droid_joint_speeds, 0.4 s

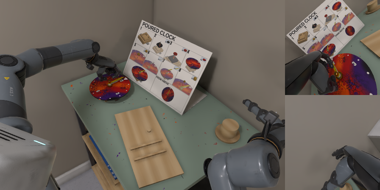R joints 36 24 -33 120 -5 -73 138, 636 -27 353, 67 73 -16, 70 -68 -21, 96, tips 17 -13 122, 29 106 123, 6 107 125, -18 107 121. L joints 42 93 -60 69 124 -41 -34, 551 637 83, 0 0 -100, -99 14 0, 11, tips 17 -28 108, 26 -66 109, 6 -44 75, -13 -40 66. Torso joints 679. Camera 129 -144 783, 46 57 -68, 77 -63 -1

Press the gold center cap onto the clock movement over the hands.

[0.00, 0.00, 0.00, 0.00, 0.00, 0.00, 0.00, 0.00, 0.000, 0.000, 0.000, 0.000, 0.000, 0.000, 0.000, 0.000, 0.000, 0.000, 0.000, 0.000, -0.01, 0.01, 0.00, 0.02, 0.00, 0.01, 0.00, 0.98, 0.000, -0.005, 0.000, -0.003, 0.019, 0.001, 0.000, 0.000, 0.000, 0.000, 0.000, 0.000, 0.000]
